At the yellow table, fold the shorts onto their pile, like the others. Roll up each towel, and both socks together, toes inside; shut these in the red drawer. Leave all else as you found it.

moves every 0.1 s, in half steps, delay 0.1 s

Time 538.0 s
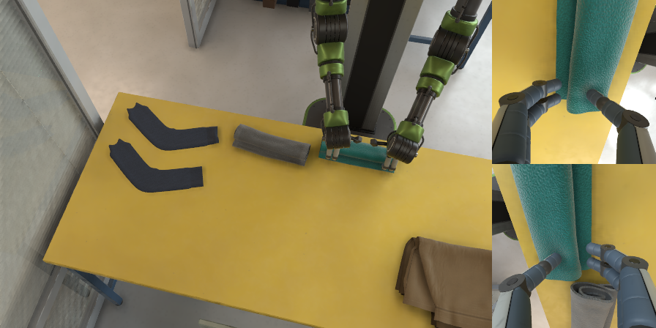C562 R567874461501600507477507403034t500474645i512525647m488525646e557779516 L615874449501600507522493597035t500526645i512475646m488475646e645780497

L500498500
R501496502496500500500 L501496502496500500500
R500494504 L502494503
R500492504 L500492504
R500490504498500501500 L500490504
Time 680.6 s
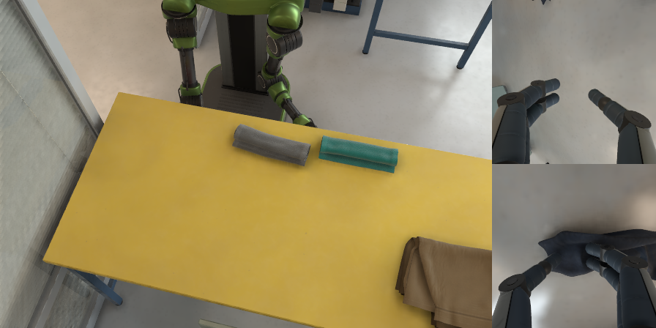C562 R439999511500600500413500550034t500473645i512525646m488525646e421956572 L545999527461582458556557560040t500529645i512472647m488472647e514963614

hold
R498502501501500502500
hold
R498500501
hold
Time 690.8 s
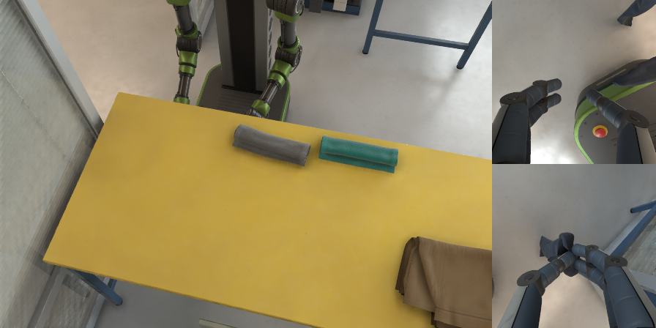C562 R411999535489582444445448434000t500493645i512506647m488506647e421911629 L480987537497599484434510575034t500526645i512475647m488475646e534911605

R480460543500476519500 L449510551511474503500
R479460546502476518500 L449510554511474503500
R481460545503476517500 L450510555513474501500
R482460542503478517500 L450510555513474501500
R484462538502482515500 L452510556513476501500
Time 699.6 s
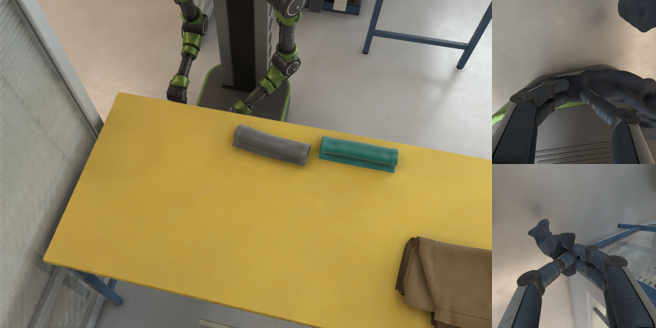C562 R403990552487582444481443420000t500493645i512506647m488506647e427906648 L455999559500600500413500550014t500516646i512485647m488485647e531912594

Lt500495500i500506500m500507500
Lt500494500i500506500m500507500
Lt500494500i500506500m500507500
Lt500494499i500506499m500507499
Lt500494500i500506500m500506499
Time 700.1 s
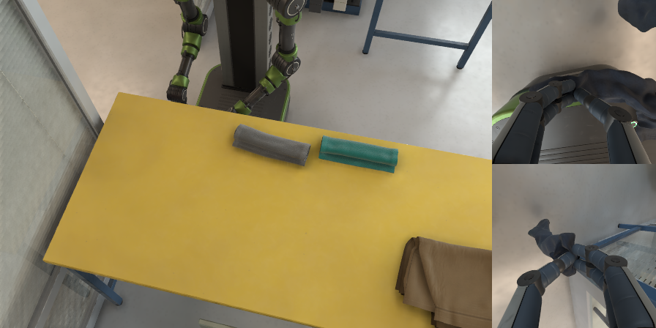C562 R403990552487582444481443420000t500493645i512506647m488506647e427906648 L455999559500600500413500550000t500508646i512494647m488494648e531912594

Lt500497499i500503499m500504498
Lt500491495i500508496m500509496
Lt500484491i500513493m500514493
Lt500483491i500514493m500515493
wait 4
L501498502i500512494
L501496502t500492495i500506496m500506496
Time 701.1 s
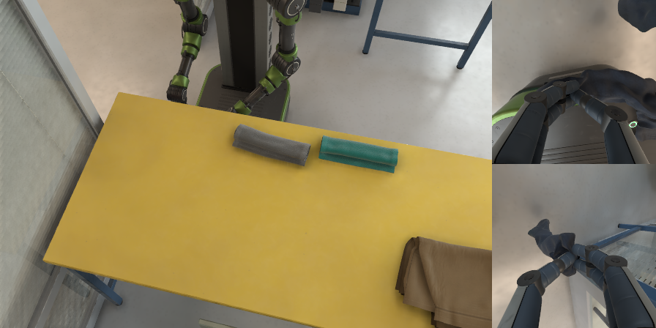C562 R403990552487582444481443420000t500493645i512506647m488506647e427906648 L455999559500600500413500550000t500503644i512499646m488499647e531912594

L501494502t500508500i500490500m500490500
L500492500t500522501i500478500m500483499
L500490500t500524501i500480500m500477500
L500490500t500518501i500482501m500481501
L500490500
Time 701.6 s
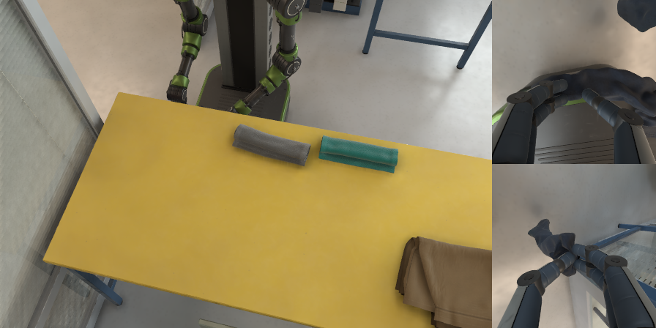C562 R403990552487582444481443420000t500493645i512506647m488506647e427906648 L455999559500600500413500550026t500523645i512480646m488481646e531912595

L501490502
L501490502m500498500
L501490502
L500490500
hold
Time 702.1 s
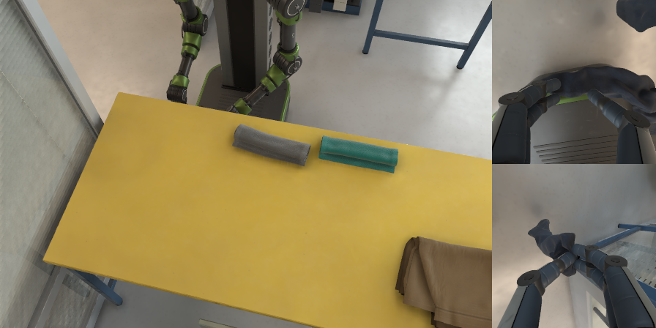C562 R403990552487582444481443420000t500493645i512506647m488506647e427906648 L456999559500600500413500550038t500528645i512473647m488473647e532912596

L500496500
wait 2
L500502500
L498506501
L499510503
L499512503
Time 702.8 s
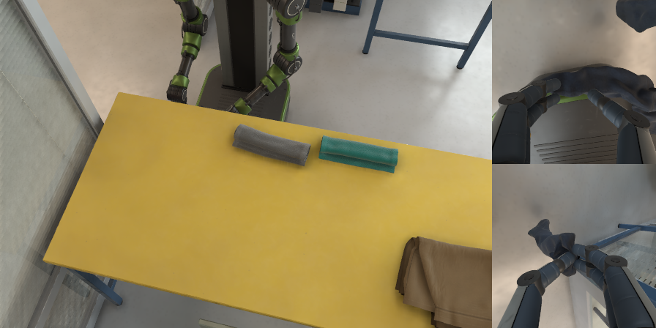C562 R403990552487582444481443420000t500493645i512506647m488506647e427906648 L455999559500600500413500550038t500528645i512473647m488473647e532912596

L498512501
L498512501
L498512501
L501514502
L500512500
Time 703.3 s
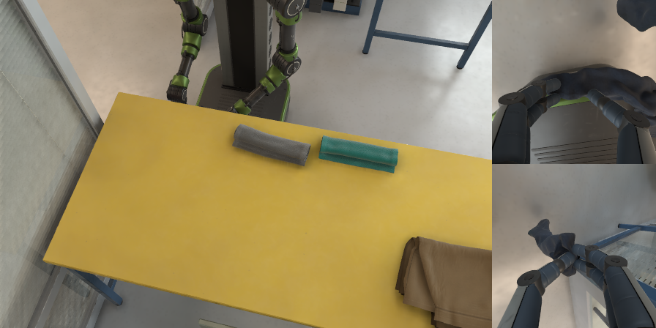C562 R403990552487582444481443420000t500493645i512506647m488506647e427906648 L455999560500600500413500550038t500528645i512473647m488473647e531912595

L501514502
L498512501
L498512501
L498510501
hold
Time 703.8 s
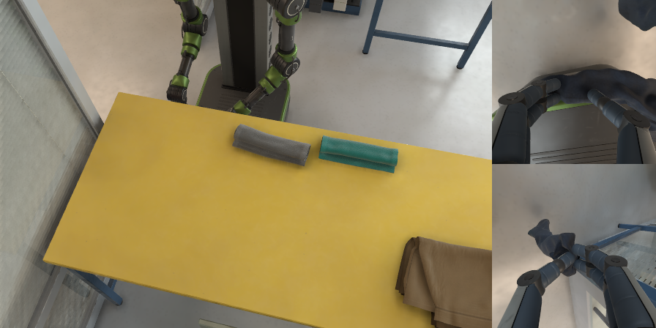C562 R403990552487582444481443420000t500493645i512506647m488506647e427906648 L455999560500600500413500550038t500528645i512473647m488473647e530912594

hold
hold
hold
L500502500
L500504500
L500506500
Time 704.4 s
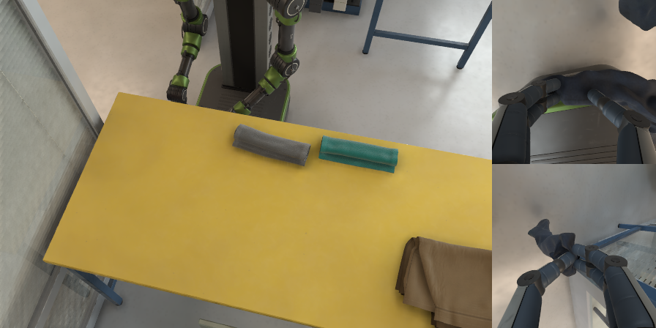C562 R403990552487582444481443420000t500493645i512506647m488506647e427906648 L455999560500600500413500550038t500528645i512473647m488473647e529912593

L501506502
L501506502
L500506500
L500506500
L500506500
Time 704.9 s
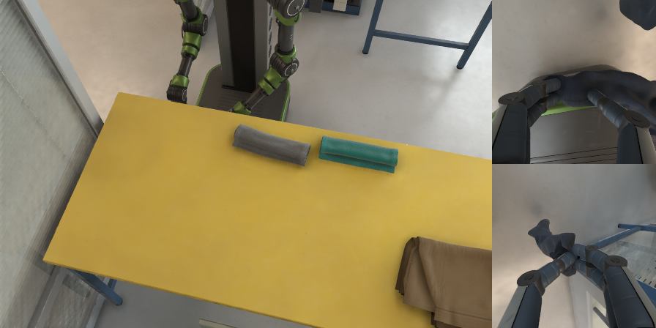C562 R403990552487582444481443420000t500493645i512506647m488506647e427906648 L455999560500600500413500550038t500528645i512473647m488473647e528912593

hold
hold
Lm500499500
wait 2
Lt500495500i500505500m500505500
hold
Lt500495500i500505500
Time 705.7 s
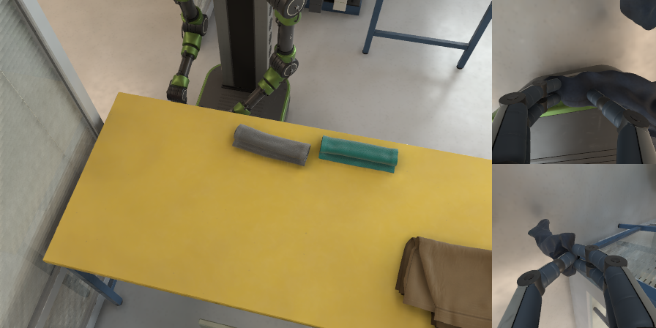C562 R403990552487582444481443420000t500493645i512506647m488506647e427906648 L455999560500600500413500550032t500525645i512476647m488476646e528912593

L500502500t500495500i500505500m500505500
Lt500495500i500505500m500505500
L500500500t500495500i500505500
Lt500495500i500505500m500505500
Lt500495500i500505500m500505500
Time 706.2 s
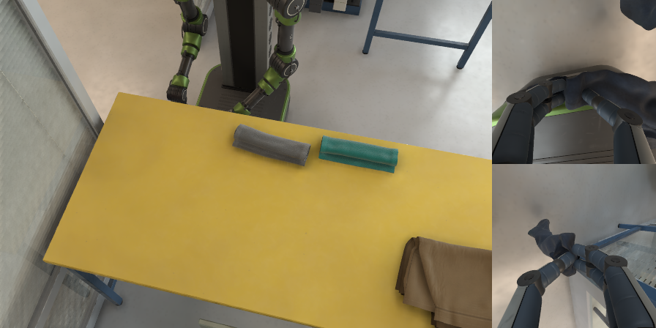C562 R403990552487582444481443420000t500493645i512506647m488506647e427906648 L455999560500600500413500550021t500519646i512482647m488481646e528912593

Lt500495500i500506500m500505500
L501502502t500495500i500506500m500505500
Lt500494500i500506500m500505500
Lt500494500i500506500m500505500
Lt500494499i500507499m500506499
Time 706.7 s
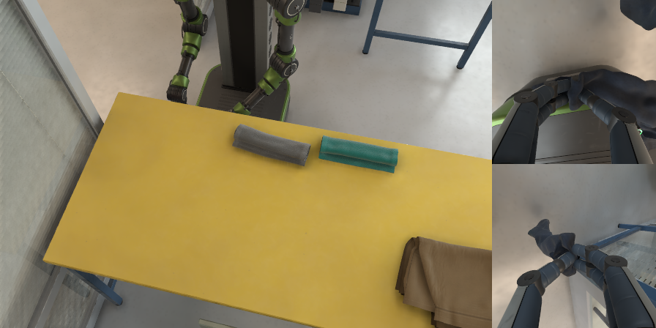C562 R403990552487582444481443420000t500493645i512506647m488506647e427906648 L455999560500600500413500550008t500513646i512489648m488487647e528912593

L500500500t500493499i500507499m500506499
Lt500493499i500508499m500506500
Lt500498499
Li500503499m500506500
Lm500508499
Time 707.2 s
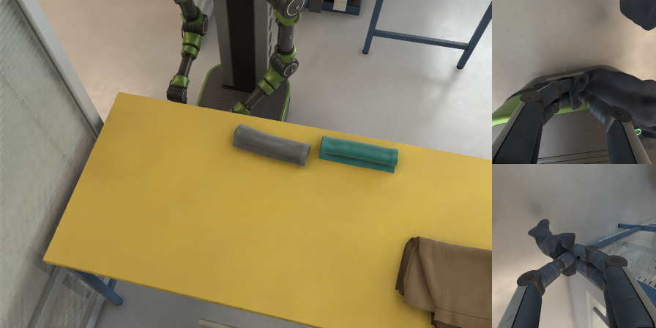C562 R403990552487582444481443420000t500493645i512506647m488506647e427906648 L455999560500600500413500550003t500512647i512492648m488491648e528912593

Lm500508499
Lt500496498i500504498m500504498
Lt500490496i500509497m500508496
Lt500484493i500513495m500512494
Lt500481491i500515493m500515493
L501500502
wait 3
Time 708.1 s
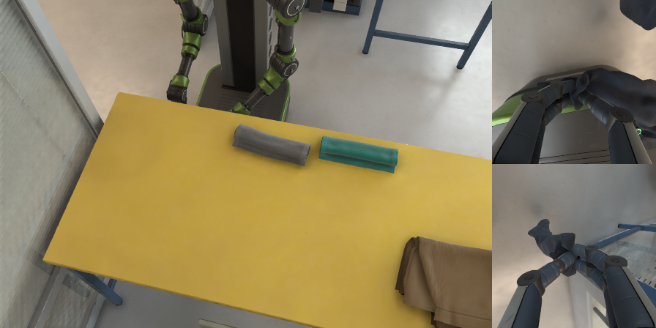C562 R403990552487582444481443420000t500493645i512506647m488506647e427906648 L455999560500600500413500550000t500511646i512495647m488494647e528912593

hold
R500498500 L500500500
R500494500e499494498 L500496500e499494498
R500486500e499486498 L500488500e499486498
R500476500e499478498 L500478500e499476498
R501470502e499470498 L500470500e500468500
R501462502e499462498 L500462500e500462500
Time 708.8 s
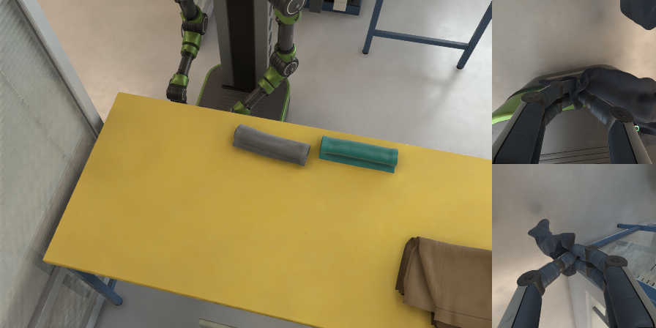C562 R403988552487582444481443420000t500493645i512506647m488506647e427904648 L455999560500600500413500550000t500511646i512495647m488495647e528910593

R501454502e500454500 L500454500e500454500
R500446500e500450500 L500446500e501448502
R500438500e500446500 L500438500e504446502
R500434500e501446502 L500434500e505446504
R500438500e500446500 L500440500e504446502
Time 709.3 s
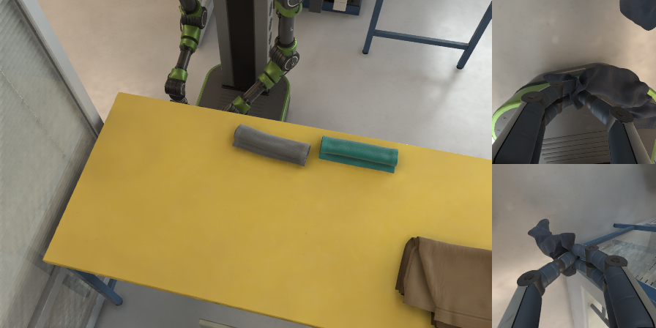C562 R403977552487582444481443420000t500493645i512506647m488506647e427895648 L455999560500600500413500550000t500511646i512495647m488495647e529901593

R500442500e500446500 L500442500e503446501
R500446500e500446500 L500446500e500446500
R500446500e500446500 L500446500e500446500
R501446502e500446500 L501446502e500446500
R501444502e500446500 L500444500e501446502
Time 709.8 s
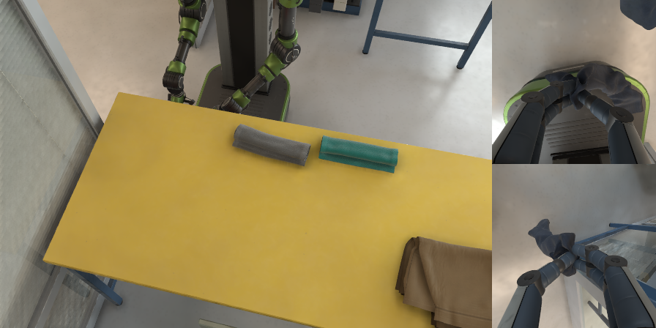C562 R403965552487582444481443420000t500493645i512506647m488506647e427883648 L455991560500600500413500550000t500511646i512495647m488495647e529889593

R503446501e500446500 L500446500e500446500
R502446499e499446498 L500446500e500446500
R500448500e499446498 L500448500e500446500
R500444500e500446500 L501444502e501446502
R500444500e500446500 L501446502e500446500
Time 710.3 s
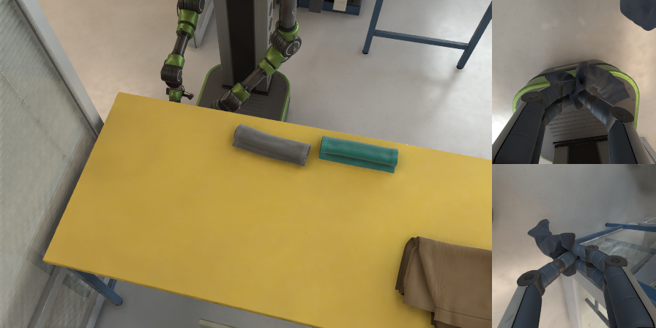C562 R403954552487582444481443420000t500493645i512506647m488506647e427872648 L455980560500600500413500550000t500511646i512495647m488495647e529878593

R501446502e500446500 L501446502e500446500
R501448502e499446498 L500448500e499446498
R501444502e500446500 L500444500e500446500
R500444500e500446500 L500444500e500446500
R500444500e499446498 L502446499e500446500
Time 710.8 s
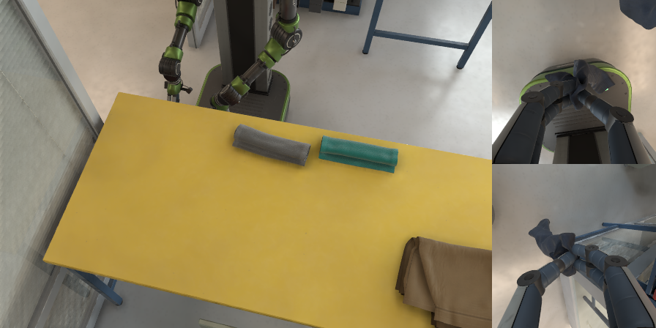C562 R403942552487582444481443420000t500493645i512506647m488506647e427861649 L455968560500600500413500550000t500511646i512495647m488495647e529867593

R500448500e499446498 L502448499e500446500
R500444500e500446500 L500444500e500446500
R500446500e500446500 L500444500e500446500
R501446502e500446500 L501446502e500446500
R501446502e500446500 L501446502e500446500
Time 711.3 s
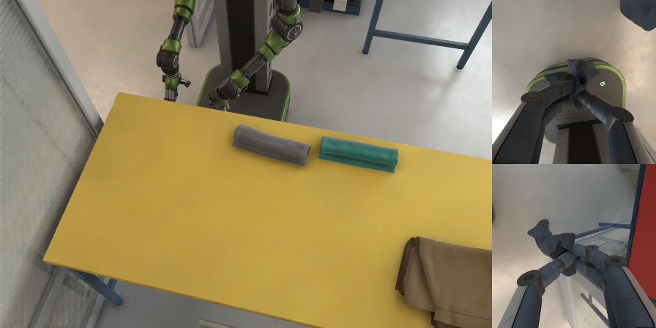C562 R403931552487582444481443420000t500493645i512506647m488506647e427850648 L455957560500600500413500550000t500511646i512495647m488495647e529856593

R501446502e500446500 L501446502e500446500
R500444500e500446500 L500444500e500446500
R500446500e499446498 L500448500e499446498
R500446500e499446498 L500448500e499446498
R501446502e499446498 L501446502e500446500
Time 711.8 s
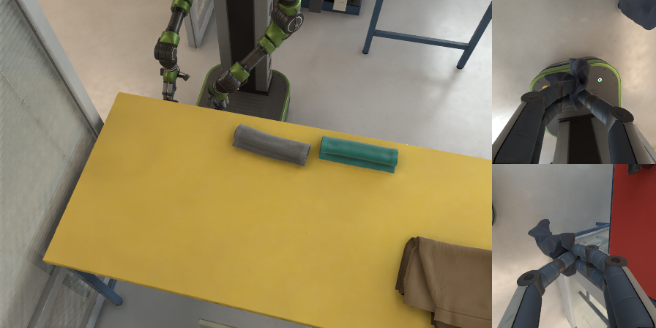C562 R403920552487582444481443420000t500493645i512506647m488506647e427838648 L455946560500600500413500550000t500511646i512495647m488495647e529844593

R501444502e500446500 L501442502e501446502
R501444502e500446500 L501444502e501446502
R501444502e500446500 L500444500e500446500
R500444500e500446500 L500446500e500446500
R500446500e499446498 L500446500e499446498
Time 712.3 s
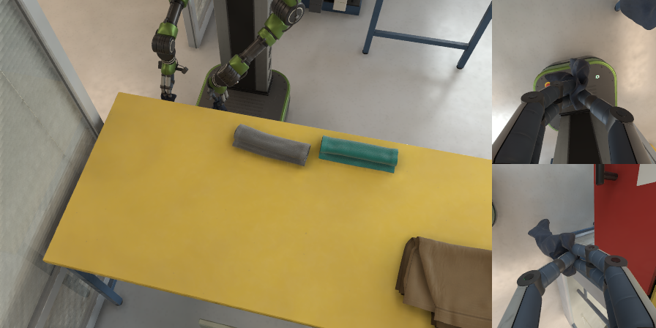C562 R403908552487582444481443420000t500493645i512506647m488506647e427827648 L455934560500600500413500550000t500511646i512495647m488495647e529833593

R500444500e499446498 L500446500e500446500
R501446502e499446498 L501446502e500446500
R501446502e499446498 L501446502e500446500
R501450502e499446498 L501450502e499446498
R501454502e498448497 L500454500e495446496
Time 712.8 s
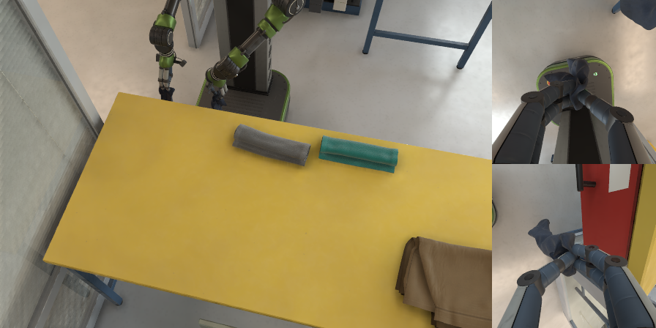C562 R403897552487582444481443420000t500493645i512506647m488506647e427816648 L455923560500600500413500550000t500511646i512495647m488495647e529822593

R500462500e498452497 L500462500e492450495
R500470500e498464497 L500470500e495462496
R501478502e499476498 L501478502e499476498
R501486502 Le500488500
hold
